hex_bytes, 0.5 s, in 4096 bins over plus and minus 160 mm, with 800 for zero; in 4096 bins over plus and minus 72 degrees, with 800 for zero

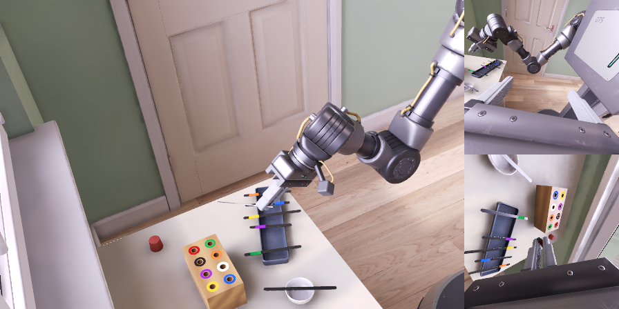R -33 791 790, -68 72 -15, -53 -61 -59, 7. L 385 659 565, -17 27 95, 98 -4 19, 110. Camera 948, -8 63 77, 99 13 0

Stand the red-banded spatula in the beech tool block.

748B4C8C57ED865C3BFFF8008007FF800800800000
